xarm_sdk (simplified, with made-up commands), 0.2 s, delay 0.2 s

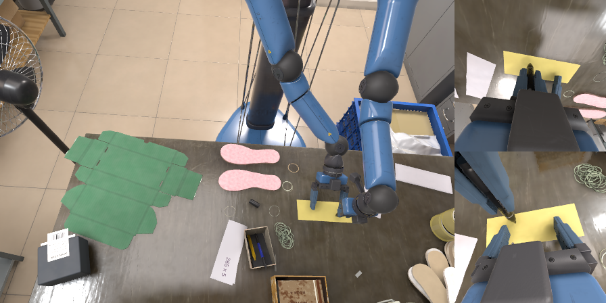R 584 132 19, 75 -3 -66, -4 -100 0, 94. L 623 165 73, -11 0 -99, -4 -100 0, 16. Base. Camera 882 -271 973, -47 4 -88, -1 100 5
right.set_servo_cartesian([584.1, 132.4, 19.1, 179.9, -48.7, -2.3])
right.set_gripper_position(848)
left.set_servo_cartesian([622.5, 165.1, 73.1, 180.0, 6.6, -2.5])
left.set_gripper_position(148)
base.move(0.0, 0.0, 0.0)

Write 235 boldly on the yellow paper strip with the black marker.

right.set_servo_cartesian([583.1, 130.8, 12.8, 179.8, -47.9, -2.3])
left.set_servo_cartesian([628.2, 154.8, 69.7, 179.9, 6.6, -2.5])
left.set_gripper_position(0)
base.move(0.1, 0.1, 0.0)
